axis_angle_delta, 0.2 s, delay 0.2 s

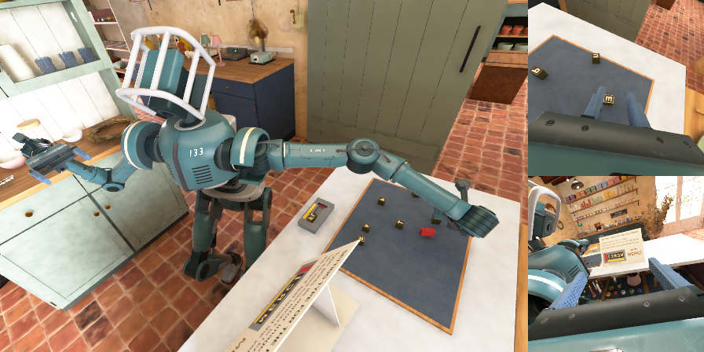R 278 -296 1144, 22 97 -7, 97 -23 -4, 110. L -30 818 895, -77 8 -63, 11 99 -1, 37. Base. Camera 615 486 1516, -71 -31 -64, -31 94 -11

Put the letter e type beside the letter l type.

right position: -0.1 0.0 0.0; rotation: -0.19 -0.98 -0.06 0.1
left position: -0.1 0.0 0.0; rotation: -0.29 -0.95 0.08 0.1
base: 1.6 -0.6 0.0
